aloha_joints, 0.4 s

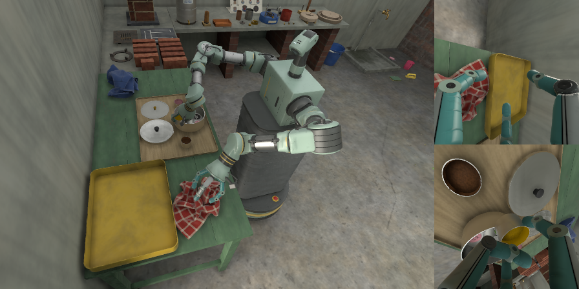R joints 102 14 -113 92 -132 107 -78, 558 -122 127, 23 -37 -90, 46 -77 44, 56, tips 0 29 102, 35 19 147, -34 19 147. L joints -38 134 24 113 76 -62 -48, 584 420 256, 64 34 -69, 48 53 70, 80, tips 0 48 147, 42 -24 147, -42 -24 147. Torso joints 303. Base. Camera 717 820 1038, -25 -60 -76, -95 28 9
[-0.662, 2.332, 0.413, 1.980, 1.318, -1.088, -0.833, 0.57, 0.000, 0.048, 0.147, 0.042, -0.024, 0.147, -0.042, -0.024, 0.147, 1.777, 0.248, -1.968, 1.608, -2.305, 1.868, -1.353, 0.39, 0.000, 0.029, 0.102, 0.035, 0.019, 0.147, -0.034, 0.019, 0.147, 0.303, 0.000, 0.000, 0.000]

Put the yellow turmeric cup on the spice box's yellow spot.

[-0.662, 2.331, 0.412, 1.979, 1.318, -1.088, -0.833, 0.57, 0.000, 0.049, 0.147, 0.042, -0.024, 0.147, -0.042, -0.024, 0.147, 1.804, 0.402, -1.991, 1.711, -2.277, 1.976, -1.154, 0.29, 0.000, 0.028, 0.102, 0.029, 0.018, 0.146, -0.027, 0.018, 0.146, 0.303, 0.000, 0.000, 0.000]
